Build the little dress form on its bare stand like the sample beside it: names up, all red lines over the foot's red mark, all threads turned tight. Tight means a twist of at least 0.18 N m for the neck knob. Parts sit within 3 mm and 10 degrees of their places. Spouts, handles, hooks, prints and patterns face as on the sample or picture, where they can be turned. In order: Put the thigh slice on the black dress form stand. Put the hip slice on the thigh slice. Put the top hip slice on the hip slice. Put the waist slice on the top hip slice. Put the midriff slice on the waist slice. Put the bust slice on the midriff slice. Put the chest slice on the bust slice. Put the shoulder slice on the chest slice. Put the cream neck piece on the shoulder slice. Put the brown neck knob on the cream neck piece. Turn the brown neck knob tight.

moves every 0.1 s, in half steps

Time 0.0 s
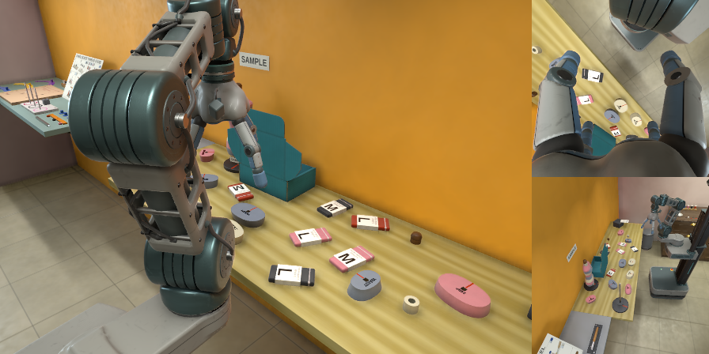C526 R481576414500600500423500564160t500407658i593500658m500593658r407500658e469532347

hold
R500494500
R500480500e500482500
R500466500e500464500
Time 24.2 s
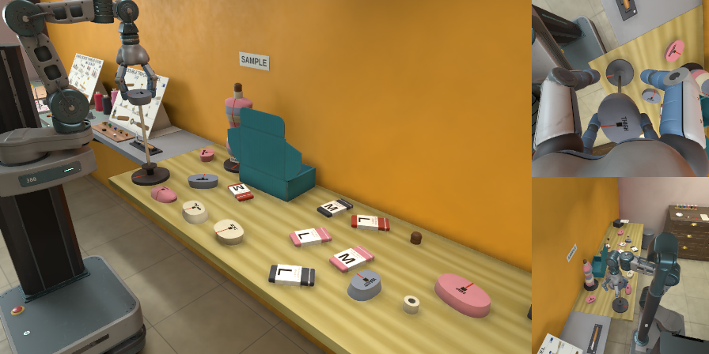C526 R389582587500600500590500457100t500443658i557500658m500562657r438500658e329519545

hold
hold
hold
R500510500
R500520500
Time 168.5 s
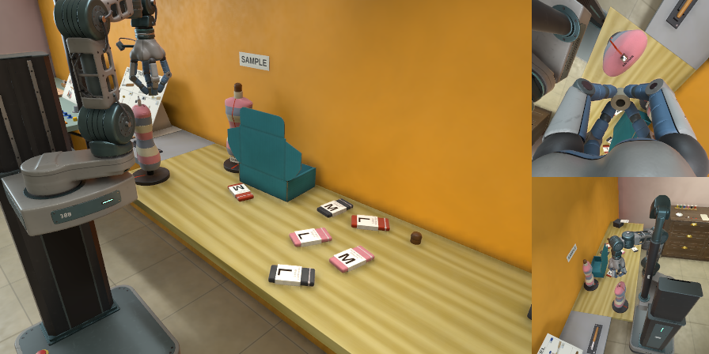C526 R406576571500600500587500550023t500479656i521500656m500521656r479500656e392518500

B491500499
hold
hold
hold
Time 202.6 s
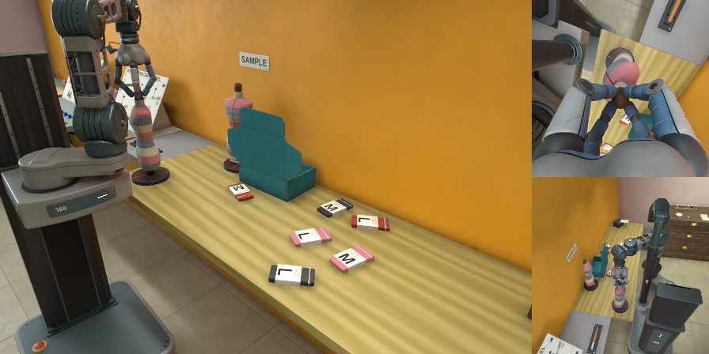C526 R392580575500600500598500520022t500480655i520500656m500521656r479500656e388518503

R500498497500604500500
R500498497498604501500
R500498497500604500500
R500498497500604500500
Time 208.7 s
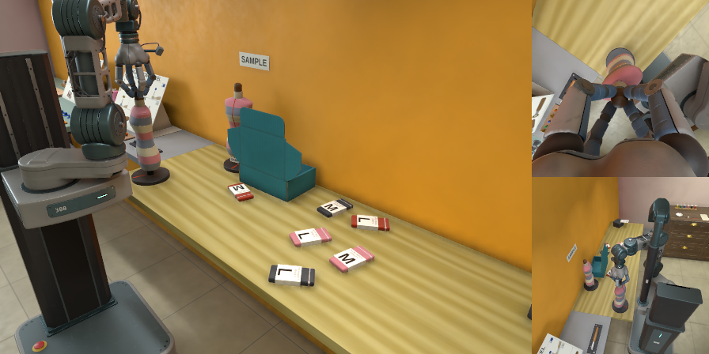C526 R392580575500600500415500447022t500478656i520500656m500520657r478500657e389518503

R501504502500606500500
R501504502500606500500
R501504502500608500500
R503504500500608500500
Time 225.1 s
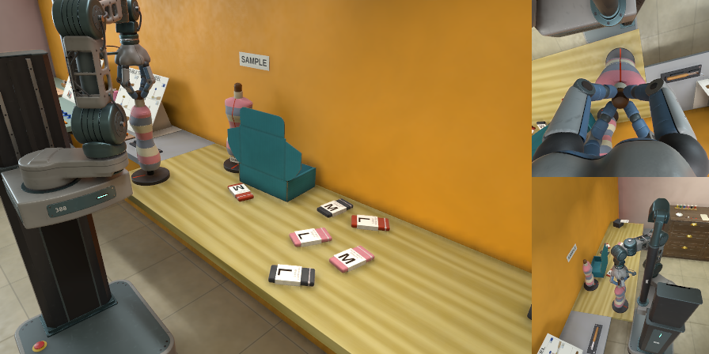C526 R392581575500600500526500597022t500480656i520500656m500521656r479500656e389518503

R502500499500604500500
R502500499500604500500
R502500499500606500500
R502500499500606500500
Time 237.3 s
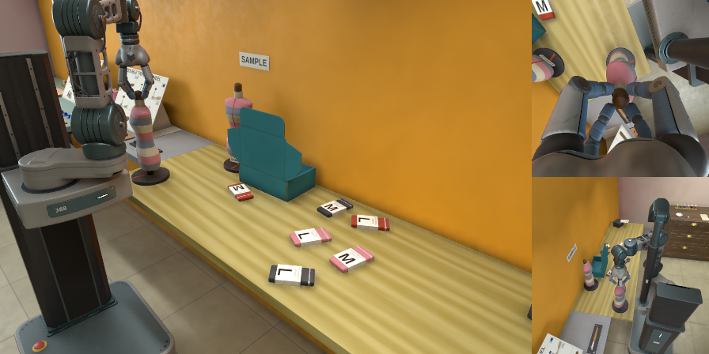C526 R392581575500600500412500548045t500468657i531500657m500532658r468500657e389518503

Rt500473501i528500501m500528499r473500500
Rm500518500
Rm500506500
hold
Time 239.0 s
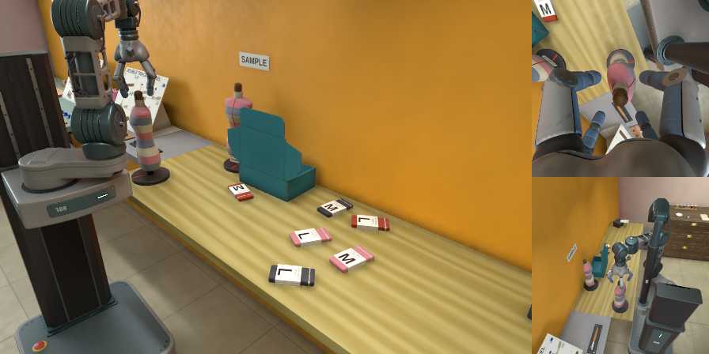C526 R393577573500600500412500547090t500446657i554500658m500554657r446500657e389518501

R521496443500492500500
R530506425500490500500
R546512410498492501500
R565510409498496501500
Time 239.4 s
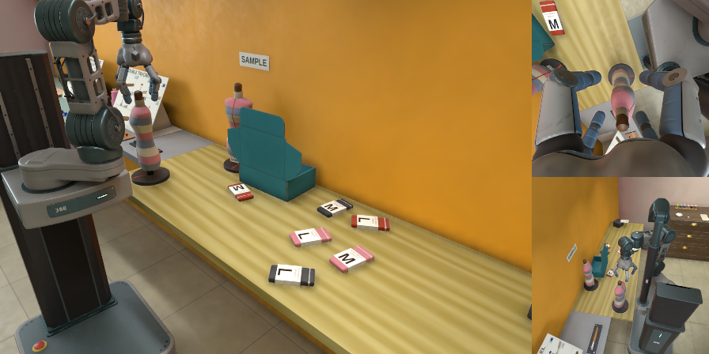C526 R400578558500600500409500542090t500446657i554500658m500554657r446500657e388518487

R584500422500502500500
R595490440500506500500
R593486458499508498500
R584484469499508498500
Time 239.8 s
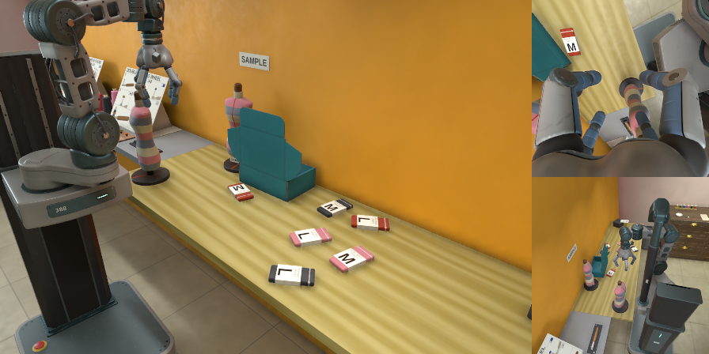C526 R419577545500600501410499544090t500446657i554500658m500554657r446500657e384518481

R562484480499508498500
R541490488
R520494498500502500500
hold
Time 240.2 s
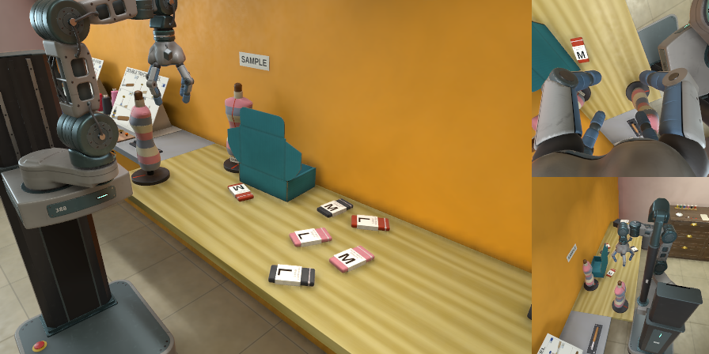C526 R429575541500600500412500547090t500446657i554500658m500554657r446500657e386518484

hold
hold
hold
hold
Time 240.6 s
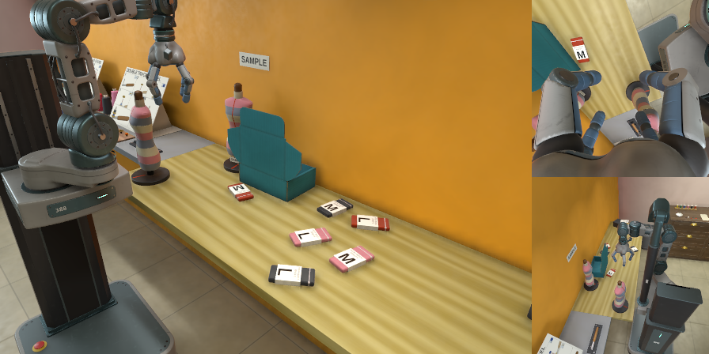C526 R429575542500600500412500548090t500446657i554500658m500554657r446500657e386518484

hold
hold
hold
hold
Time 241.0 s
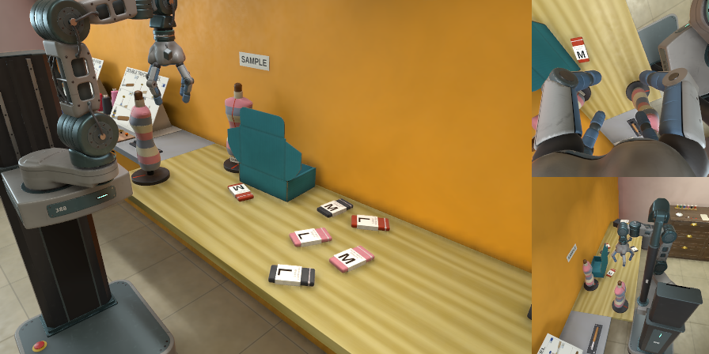C526 R429575542500600500412500547090t500446657i554500658m500554657r446500657e386518484

done
